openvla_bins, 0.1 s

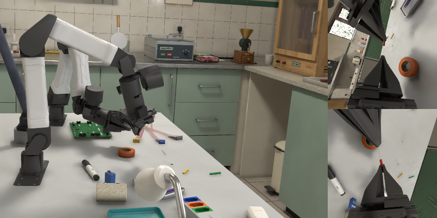R -88 70 1391, 18 88 43, 84 -37 40, 5. L -118 64 1446, 87 30 -40, -29 95 8, 2. Camera 1277, 6 -97 -22

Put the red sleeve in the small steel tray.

128 128 128 129 128 128 13 128 128 128 128 128 128 2
